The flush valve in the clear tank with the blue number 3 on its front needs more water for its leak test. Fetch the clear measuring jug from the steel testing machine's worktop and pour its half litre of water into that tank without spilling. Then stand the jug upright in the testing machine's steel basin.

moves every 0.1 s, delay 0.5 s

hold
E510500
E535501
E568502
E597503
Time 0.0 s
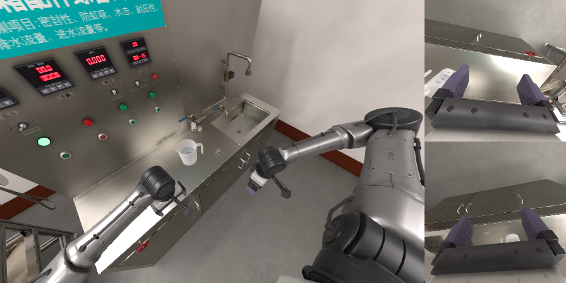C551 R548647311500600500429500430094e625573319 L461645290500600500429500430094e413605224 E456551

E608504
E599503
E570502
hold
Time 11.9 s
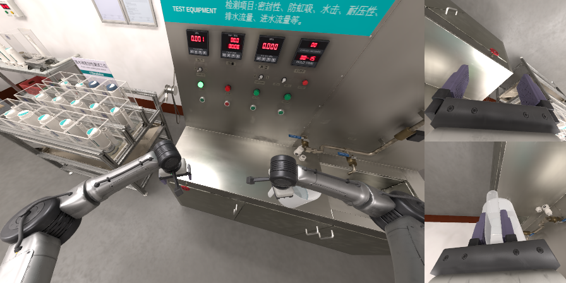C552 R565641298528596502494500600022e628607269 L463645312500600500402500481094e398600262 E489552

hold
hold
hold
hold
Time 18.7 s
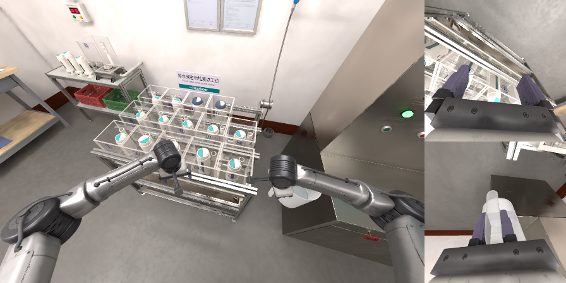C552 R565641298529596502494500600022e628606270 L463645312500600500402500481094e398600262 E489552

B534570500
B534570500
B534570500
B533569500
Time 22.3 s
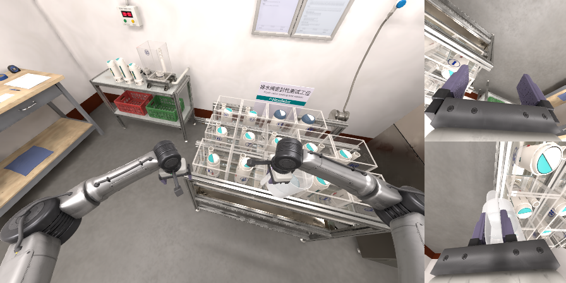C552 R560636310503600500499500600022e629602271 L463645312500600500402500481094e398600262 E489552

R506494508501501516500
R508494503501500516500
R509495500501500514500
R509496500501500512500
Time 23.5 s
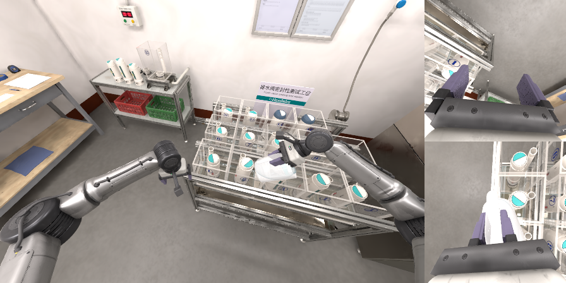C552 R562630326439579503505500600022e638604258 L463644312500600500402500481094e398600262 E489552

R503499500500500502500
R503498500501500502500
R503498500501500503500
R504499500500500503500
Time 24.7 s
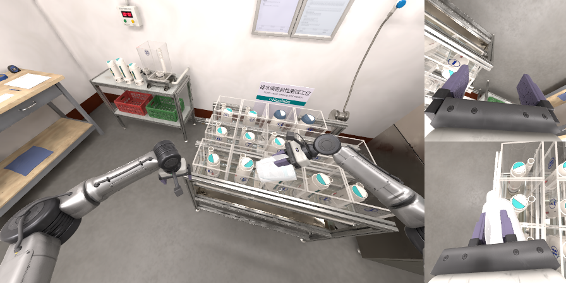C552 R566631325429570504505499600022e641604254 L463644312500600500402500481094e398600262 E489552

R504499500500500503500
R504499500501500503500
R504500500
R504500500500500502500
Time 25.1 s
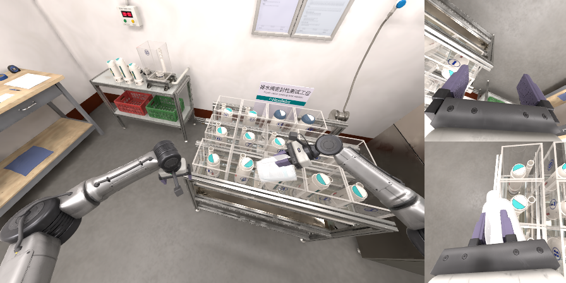C552 R567631325426567504505500600022e641604252 L463645312500600500402500481094e398600262 E489552

R504499500500500503500
R504499500500500503500
R503500500500500503500
R503500500500500503500
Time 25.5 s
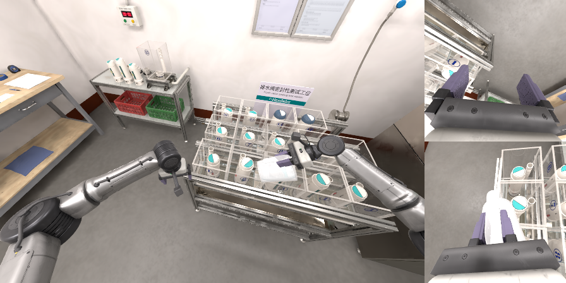C552 R568631325423564504505499600022e642604251 L463644312500600500402500481094e398600262 E489552

R504500500500500503500
R505500500500500503500
R504500500500500503500
R504500500500500503500
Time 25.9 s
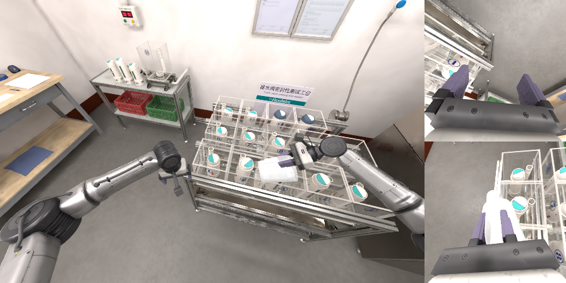C552 R570631325421561504505499600022e643604250 L463644312500600500402500481094e398600262 E489552

R504500499501500503500
R504501499501500503500
R504501500500500503500
R505500500500500504500
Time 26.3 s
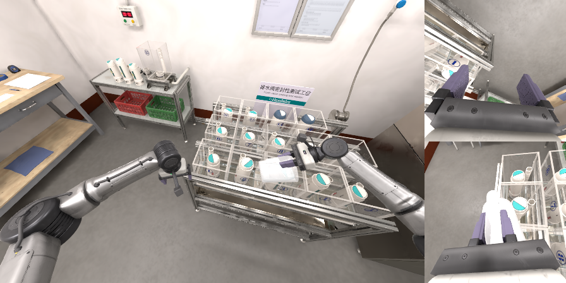C552 R571632325418558504505500600022e643604249 L463645312500600500402500481094e398600262 E489552

R505500500500500504500
R505500500500500504500
R505501500500500504500
R505501500500500504500
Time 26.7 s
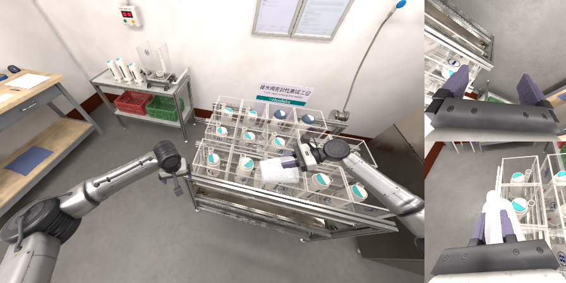C552 R573632325416554505505499600022e644605247 L463645312500600500402500481094e398600262 E489552

R505501499500500503500
R505500499500500504500
R506500500501500504500
R506499500501500504500
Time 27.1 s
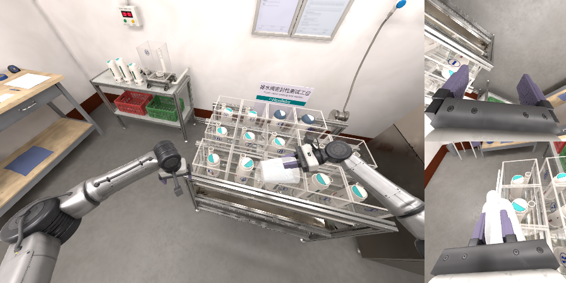C552 R575633325413549505505499600022e644606246 L463645312500600500402500481094e398600262 E489552

R507499500500500504500
R507499499500500505500
R507499499500500506500
R507498499500500506500
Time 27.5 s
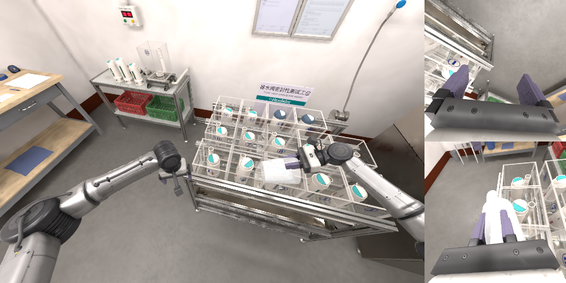C552 R577633324411545505505500600022e644607245 L463644312500600500402500481094e398600262 E489552

R508497500501500506500
R509497500501500507500
R510496500500500508500
R511495499500500510500
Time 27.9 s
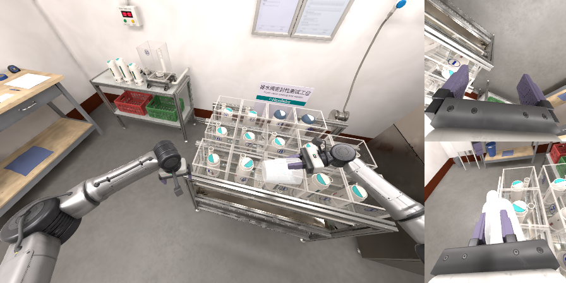C552 R579633324408539505505499600022e644608243 L463644312500600500402500481094e398600262 E489552

R514495499501500511500
R515496499501500512500
R513496500501500510500e493514497
R509497500500500507500e493514498
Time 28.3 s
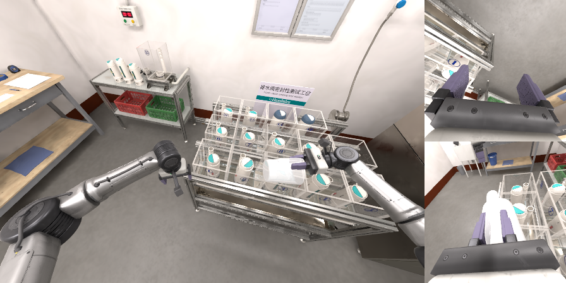C552 R583632324405530505505499600022e644610242 L463644312500600500402500481094e398600262 E489552

R505498499500500504500
hold
hold
R500500501
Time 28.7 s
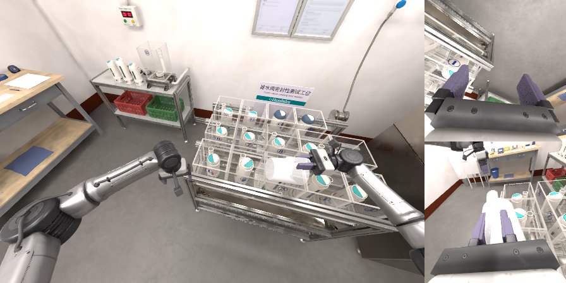C552 R588630324401515506505499600022e642613240 L463645312500600500402500481094e398600262 E489552

R498500501
R493501501500499496500
R486503501499499492500
R481504502499500487500
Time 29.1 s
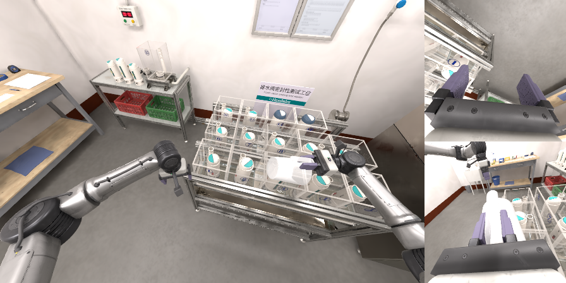C552 R591629323401509506506499600022e641617239 L463645312500600500402500481094e398600262 E489552

R478505501499500484500
R477504501499500482500
R476503502499500482500
R476499502499500482500
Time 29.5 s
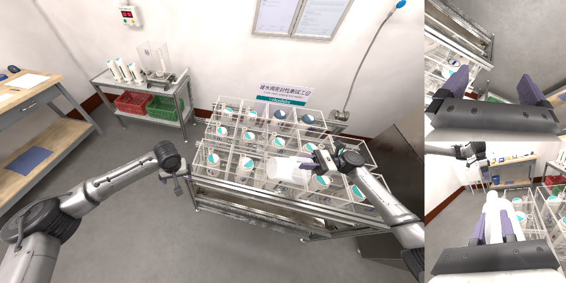C552 R590630323401511505505499600022e641617240 L463645312500600500402500481094e398600262 E489552

R476496502499500482500
R477494503499500482500
R478494503499500482500
R480494502499500482500
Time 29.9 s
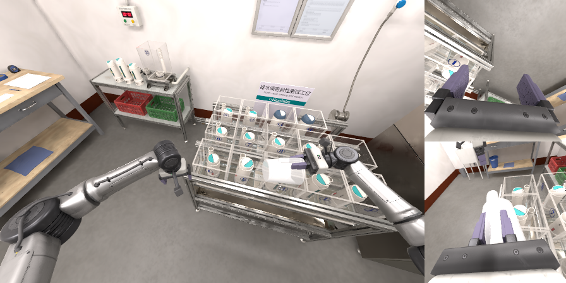C552 R581632324405532504505500600022e642612242 L463645312500600500402500481094e398600262 E489552

R483496501499500482500
R488498501499501482500
R495499500499501482500
R502500499499502482500
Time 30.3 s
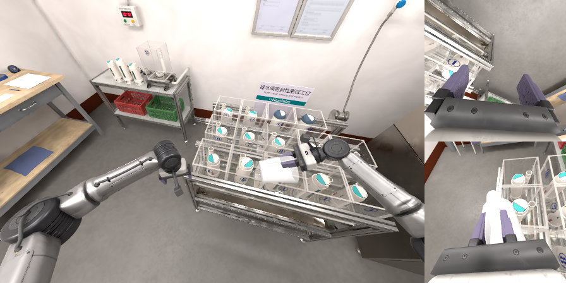C552 R571631325417556504504500600022e642606248 L463645312500600500402500481094e398600262 E489552

R507501499499502482500
R511502499499503482500
R514503499499503482500
R517504498498503482500
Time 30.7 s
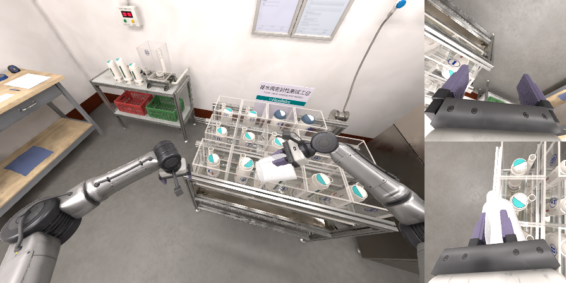C552 R564630325435576503505500600022e639604257 L463645312500600500402500481094e398600262 E489552

R519505498497503482500
R521506498497503482500
R521507498498503482500
R521509497497503482500
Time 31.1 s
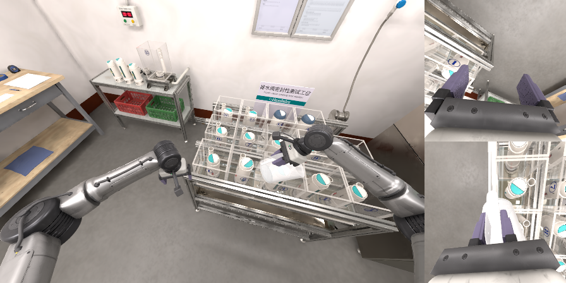C552 R566630325457590504508500600022e637602261 L463645312500600500402500481094e398600262 E489552

R520510497497502482500
R518512498497502482500
R516512498497501482500
R511510498497501485500
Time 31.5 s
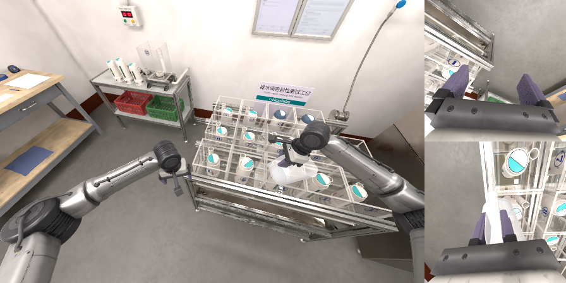C552 R574632324482598502513500599022e636600263 L463645312500600500402500481094e398600262 E489552

R507508499498501489500
R504504500499500494500
hold
hold
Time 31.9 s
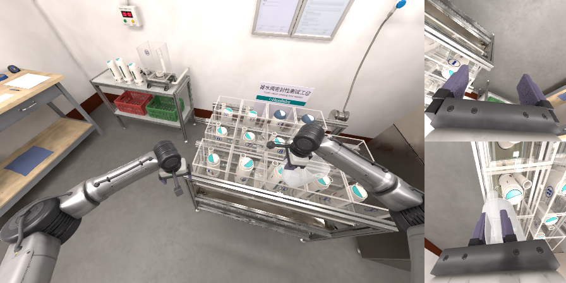C552 R582637323508600499516500599022e635600265 L463645312500600500402500481094e398600262 E489552

hold
hold
R500500500
R499501500500500499500
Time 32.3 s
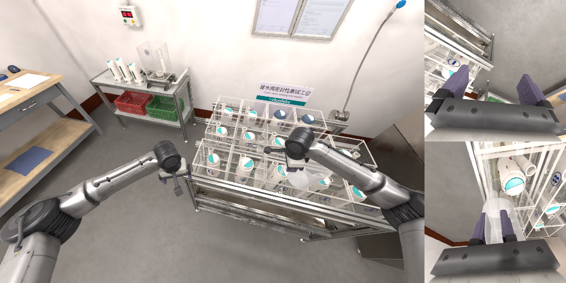C552 R586640323524597495517500598022e632601268 L463645312500600500402500481094e398600262 E489552

hold
hold
R500499500
hold
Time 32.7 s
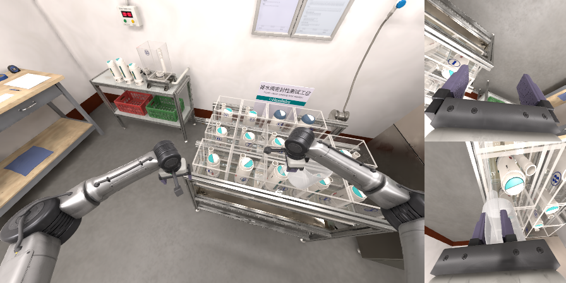C552 R586640323524597495517500599022e632601268 L463645312500600500402500481094e398600262 E489552

E498500
E484499
E457497
E423494
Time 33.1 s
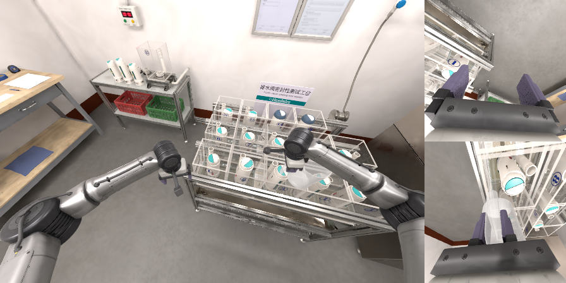C552 R585641323525597495517500599022e632601268 L463645312500600500402500481094e398600262 E489552

E390492
E367490
E356489
E358489
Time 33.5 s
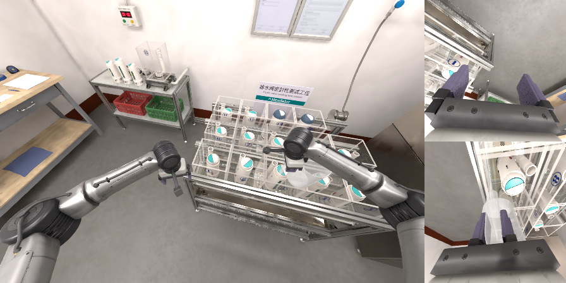C552 R584641324525597496516500599022e632601269 L462645311500600500402500479094e397600261 E488552

E374490
E403493
E439496
hold
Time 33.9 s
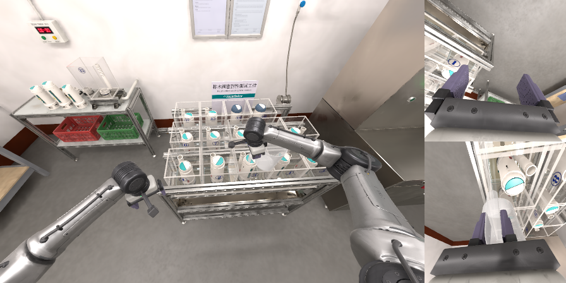C550 R542641348525597505477500597022e607602316 L434645290500600500417500444094e393601220 E466550

hold
hold
hold
hold
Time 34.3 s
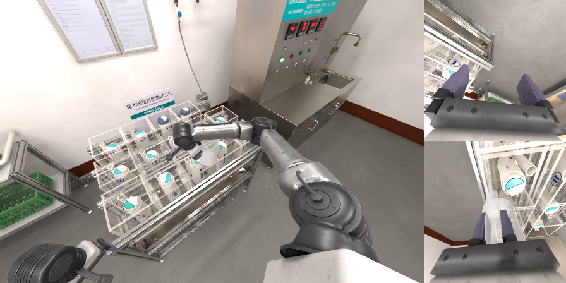C547 R474642352518597517430500571022e545603358 L411646246500600500459500409094e414602164 E435547

hold
hold
B499498500
B498495500
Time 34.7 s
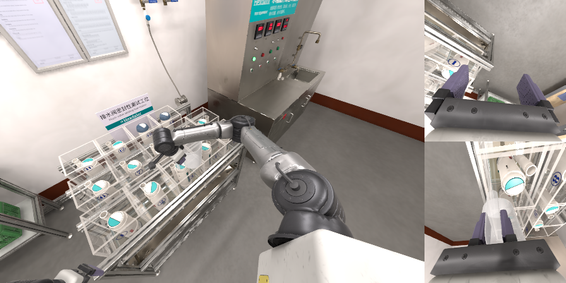C547 R461642349516597519423500563022e531603362 L410646236500600500469500405094e421602155 E428547

B496490500
B493486500
B490482500
B489477500
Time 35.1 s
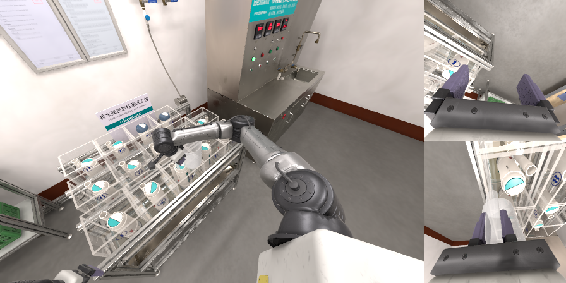C547 R460642349516597519422500563022e531603362 L410646236500600500469500405094e421602155 E428547

B488473500
B485469500
B483465500
B481461500
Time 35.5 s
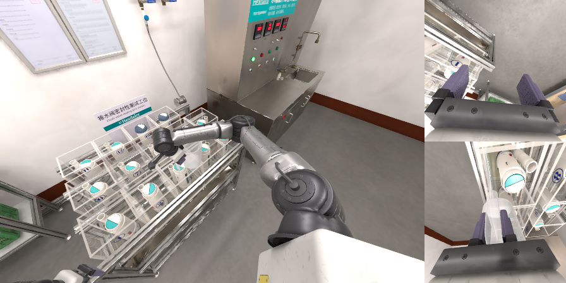C547 R460642349516597519422500563022e531603362 L410646236500600500469500405094e421602155 E428547

B480458499
B478455499
B477451500
B475448500
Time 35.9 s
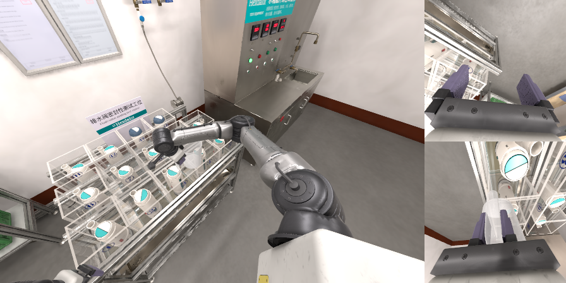C547 R460642349516597519422500563022e532603362 L410646236500600500469500405094e421602155 E428547

B473445500
B472442500
B472440500
B470438499
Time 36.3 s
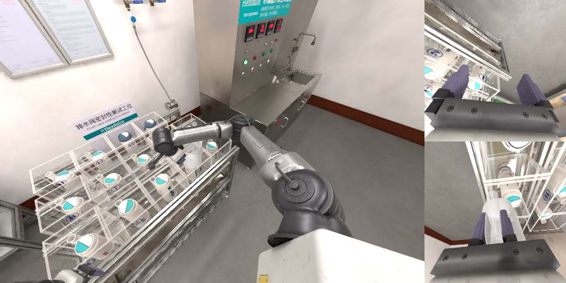C547 R460642349516597519422500563022e531603362 L410646236500600500469500405094e421602155 E428547

B469436499
B469434500
B468432500
B467431500
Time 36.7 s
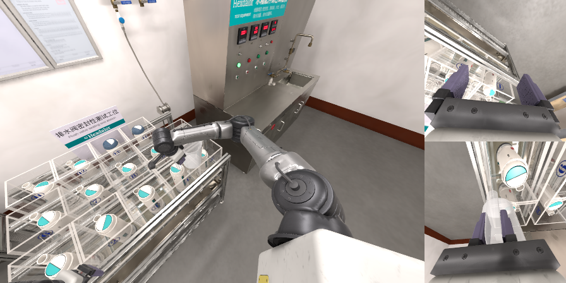C547 R460642348516597519422500563022e531603363 L410646236500600500469500405094e421602156 E428547

B466430500
B466430500
B467429499
B467429499
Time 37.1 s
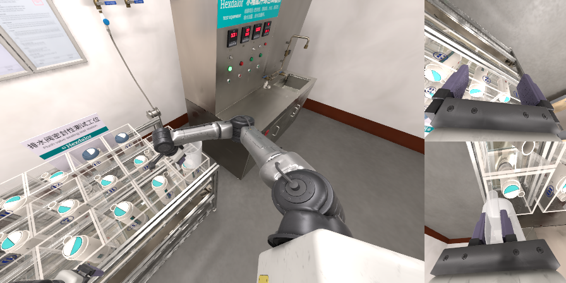C547 R461642349516597519422500563022e531603362 L410646236500600500469500405094e421602155 E428547

B466429500
B466430500
B466430500
B467431499
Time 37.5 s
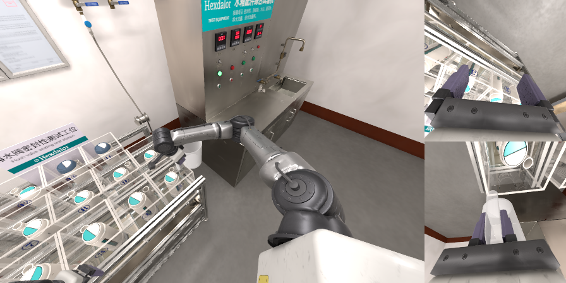C547 R461642349516597519422500563022e531603362 L410646236500600500469500405094e421602155 E428547

B468432500
B469433500
B469435500
B470437499
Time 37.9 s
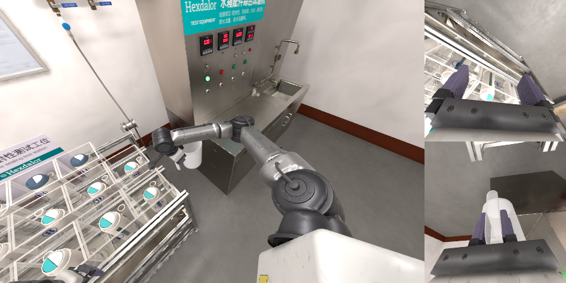C547 R461642349516597519422500563022e531603362 L410646236500600500469500405094e421602155 E428547

B471439499
B472442500
B474445500
B476447500
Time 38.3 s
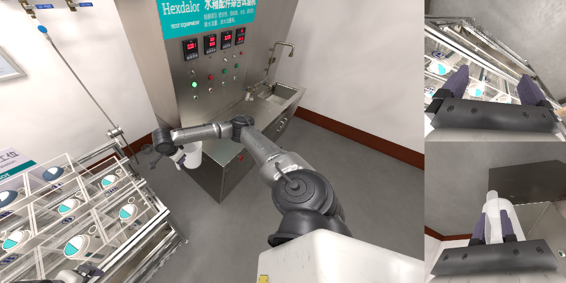C547 R461642349516597519422500563022e531603362 L410646236500600500469500405094e421602155 E428547

B477450500
B477454500
B479457499
B482460499
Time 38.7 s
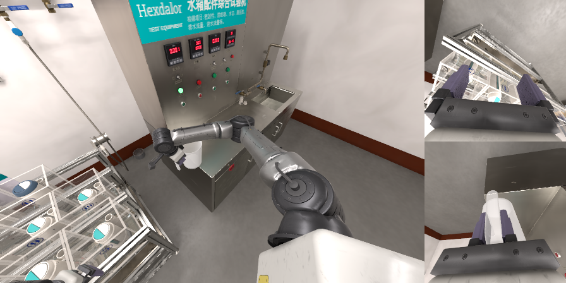C547 R460642349516597519422500563022e531603362 L410646236500600500469500405094e421602155 E428547

B483464500
B485469500
B487473500
B489477500
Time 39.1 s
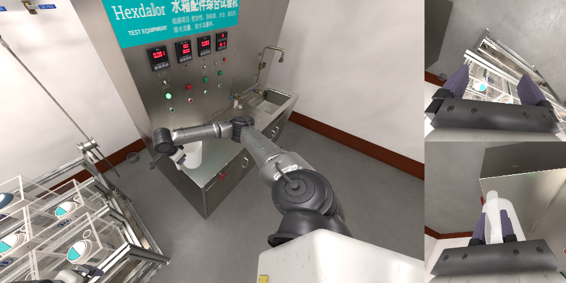C547 R460642349516597519422500563022e531603362 L410646237500600500469500405094e421602155 E428547

B491480500
B493484500
B495489500
B497494500
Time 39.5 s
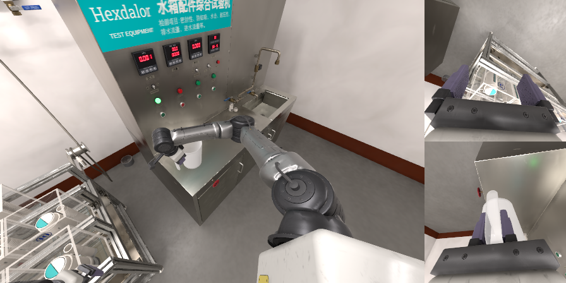C547 R461642349516597519422500563022e531603362 L410646236500600500469500405094e421602155 E428547

B498497500
B498497500
B497494500
B495489500
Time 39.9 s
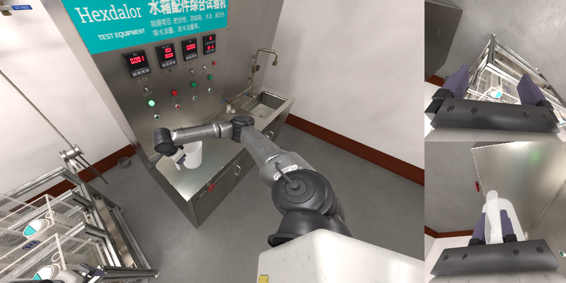C547 R460642349516597519422500563022e531603362 L410646236500600500469500405094e421602155 E428547

B493484500
B491480500
B488476500
B486472500
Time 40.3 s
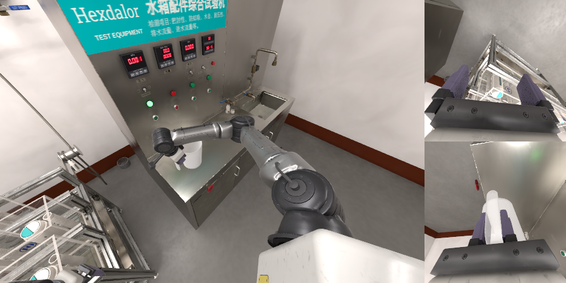C547 R460642348516597519422500563022e531603363 L410646236500600500469500405094e421602156 E428547

B485467500
B484463500
B481460500
B479457500
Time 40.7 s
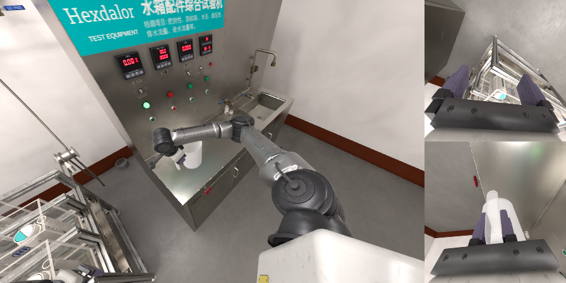C547 R460642349516597519422500563022e531603362 L410646236500600500469500405094e421602155 E428547

B478454500
B477450500
B475447500
B474444500
